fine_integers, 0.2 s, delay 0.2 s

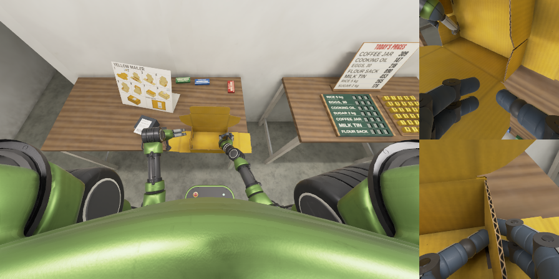R 519 -121 28, 83 -17 -53, -15 -98 10, 0, tips 0 -7 141, 12 7 145, -12 7 143. L 460 167 172, 45 -61 -66, 15 78 -61, 17, tips 0 16 144, 12 -19 146, -12 -18 146. Base. Head 0 66. Camera 87 1 910, 41 0 -91, 0 -100 0
51909,-12111,2846,26192,-1215,14280,0,0,-660,14124,1152,692,14502,-1151,704,14311,46023,16663,17157,-208,24897,-9138,1725,0,1613,14407,1152,-1851,14562,-1151,-1793,14584,0,0,0,7,11516

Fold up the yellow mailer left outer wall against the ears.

52050,-12087,2707,26186,-1210,14290,0,0,1280,12985,1151,-1391,13498,-1151,-722,13613,46254,16617,17055,-218,24910,-9124,0,0,-392,13492,1152,-44,13845,-1152,11,13867,-3,-7,-1,1,11514
